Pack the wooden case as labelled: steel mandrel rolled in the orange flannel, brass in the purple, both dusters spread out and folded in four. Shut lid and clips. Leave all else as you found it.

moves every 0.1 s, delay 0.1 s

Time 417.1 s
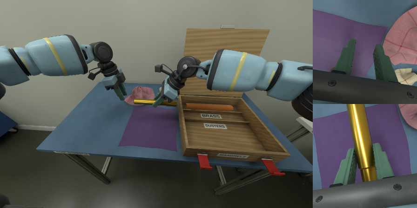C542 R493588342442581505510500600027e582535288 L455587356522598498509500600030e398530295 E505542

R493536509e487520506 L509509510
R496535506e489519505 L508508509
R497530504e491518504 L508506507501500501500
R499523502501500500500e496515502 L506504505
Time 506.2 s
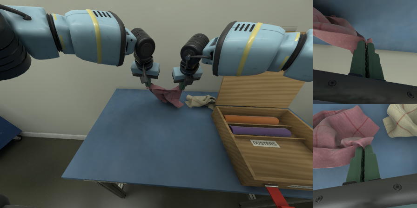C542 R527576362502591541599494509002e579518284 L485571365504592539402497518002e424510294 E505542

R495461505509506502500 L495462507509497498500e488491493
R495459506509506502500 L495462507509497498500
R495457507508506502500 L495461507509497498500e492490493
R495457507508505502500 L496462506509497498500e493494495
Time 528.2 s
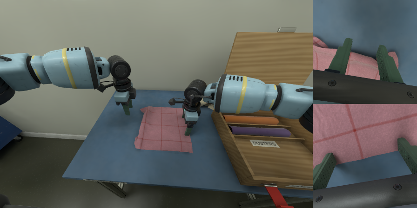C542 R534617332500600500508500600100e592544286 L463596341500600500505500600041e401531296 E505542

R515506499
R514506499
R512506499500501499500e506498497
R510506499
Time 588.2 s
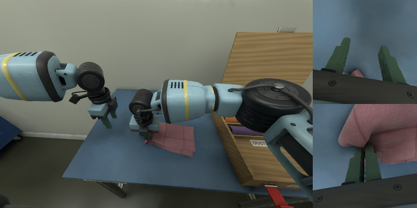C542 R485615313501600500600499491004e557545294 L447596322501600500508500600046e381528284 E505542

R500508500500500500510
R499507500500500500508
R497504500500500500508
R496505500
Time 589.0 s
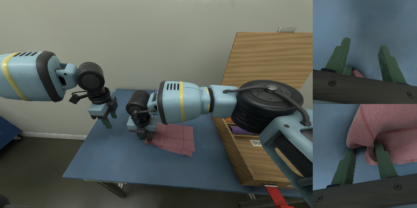C542 R482616313500600500600500491039e555546294 L447596322501600500508500600046e381528284 E505542

R495504501
R496504501
hold
R499504500
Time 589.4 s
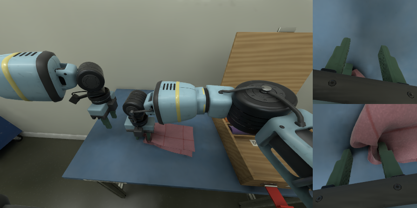C542 R481616313501600500600499491042e552546293 L447596322501600500508500600046e381528284 E505542

R499504500500499501503
hold
R500504500500500501500
hold
hold
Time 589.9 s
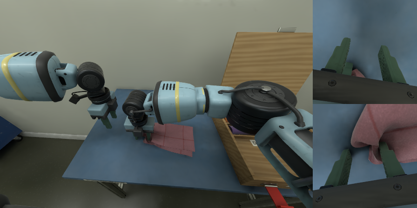C542 R480616313501600500600499492045e552546293 L447596322501600500508500600046e381528284 E505542

R500501500
R500497500
R500491500
R501484500
R505477502
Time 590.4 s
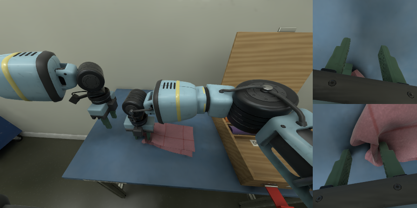C542 R480614313501600500600499492045e552545293 L447596322501600500508500600046e381528284 E505542

R510473505500500500504
R519471508
R526472510499500500505
R531475509
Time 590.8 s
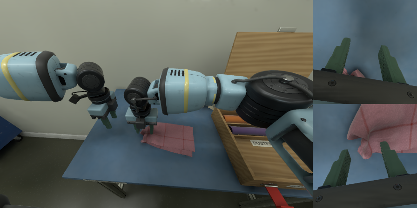C542 R485603315501600500600499492049e557539293 L447596322501600500508500600046e381528284 E505542

R531479507500500500504
R531484504500500500500
R529488503
R524492501
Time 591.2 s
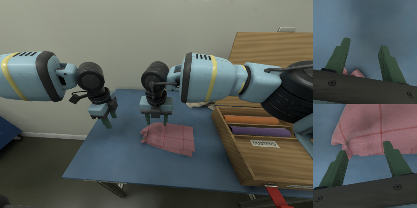C542 R500593318500600500600500492057e572534291 L447596322501600500508500600046e381528284 E505542

R517496500e514495496
R509498500e508495497
R503499500500500500503
hold
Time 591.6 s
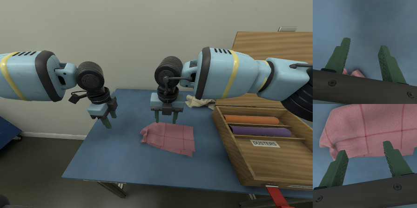C542 R506591318500600500600500492057e576532289 L447595321501600500508500600046e381528284 E505542

hold
hold
hold
R503501499500497500500 L501500500
R507502498500494500497 L502500500
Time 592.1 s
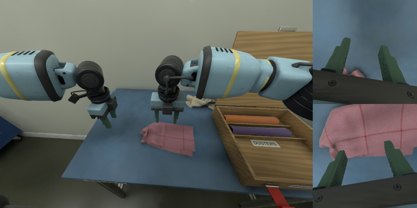C542 R506591318500600500600500492060e576532289 L447595321501600500508500600046e381528284 E505542

R511503497500490500500 L504500499
R513504495499487500497 L506500499
R515504494499485500500 L507500499
R516505494500483500500 L509501498
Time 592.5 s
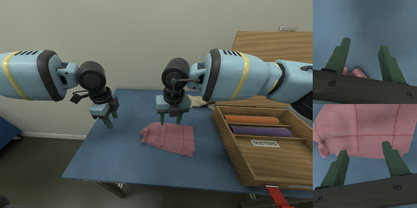C542 R512592316500600500599500512054e583533288 L450595321501600500508500600046e383528285 E505542

R517505495500482500500 L511501498
R516505494500482500496 L512501498500500500497
R514506494500482500500 L512501498500500500497
R513506495499483500497 L513501497
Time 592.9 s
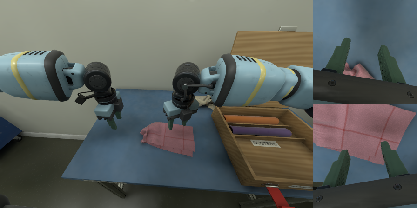C542 R518594314500600500594500535050e588535286 L454595320500600500508500600043e385527287 E505542

R512506495499483500500 L513501497
R511506495500482500500 L514501497e512495506
R510507495500482500500 L517501497500501500500
R509507495500483500497 L519501497500502500500
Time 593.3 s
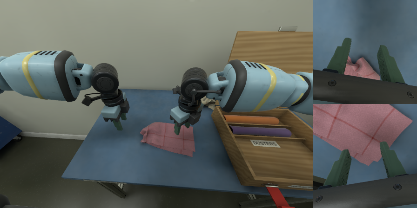C542 R523597312500600500581500558047e593537284 L460596319500600500508500600043e390527289 E505542

R509508495500483500500 L521503496
R509507496500482500500 L524503495500501500497
R508507496499482500500 L526503494500502500500
R507508495499483500496 L527504494500502500500
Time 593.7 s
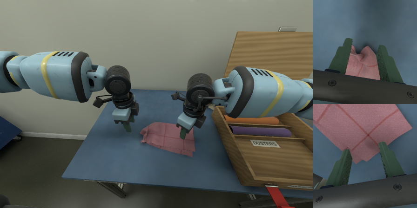C542 R527600310500600500563500578044e598540282 L470597317500600500511500599040e397526293 E505542

R507509495500483500500e506501497 L527505494500502500500e523498509
R506509496500482500500 L526505495500502500500e524498508
R505509497500482500500 L523505495500502500500e520501507
R504510497500483500500 L519507495e517503506
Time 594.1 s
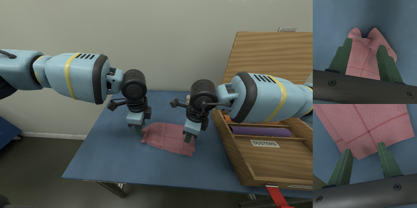C542 R530605308500600500537500593040e601542281 L482600314500600500514500599040e409527298 E505542

R503511498500486500500 L516509496500501499500e515504505
R502512498500490500500 L513512496
R501512498500493500500 L510514497
R501512499500494500500 L507514498
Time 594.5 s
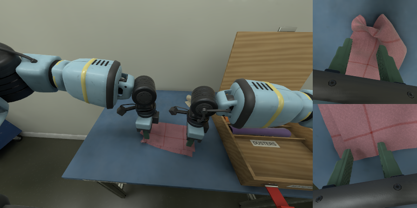C542 R531609307500600500522500598040e602544281 L488604313500600500515500599040e414528300 E505542

R501510500500495500500 L504513499
R500507500500497500500 L503509500
L502504500
hold
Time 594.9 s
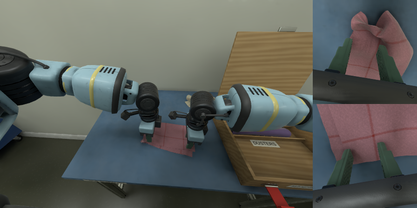C542 R531613307500600500516500599040e602546281 L490608313500600500515500599040e417531301 E505542

R500500500
hold
R500501500 L500502500
R500503500 L500507504502499500500
R500505500 L501512508504499500500
R500505500 L501512506
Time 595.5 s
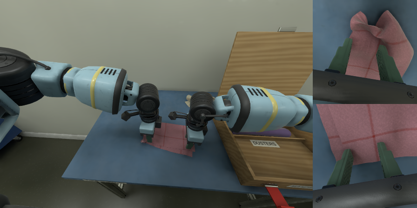C542 R531614307500600500516500599040e602547281 L490610314501600502514498599040e417533301 E505542

R500505500 L501510502
R500505500 L500508500500499500497
R500505500 L500507499e502499500
R500504500500500500497 L500506500500500500500e501498500
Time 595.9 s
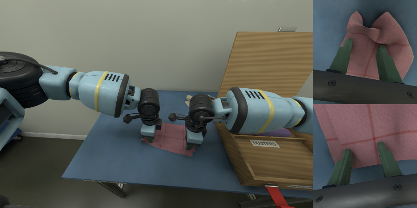C542 R531616307500600500516500599041e601548281 L490614315501600503514497599037e418535302 E505542

R501505500500500500508 L500504500e501503501
L499504500e500503501
R501505500
L500504500500500500503
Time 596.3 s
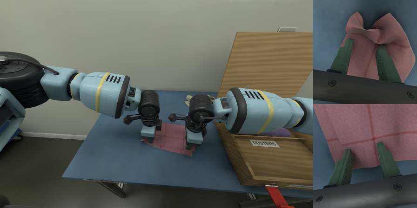C542 R531616307500600500516500599038e602548281 L490615315501600504513496599037e419534302 E505542

L500504500500500500503
hold
L499504500499500500497
hold
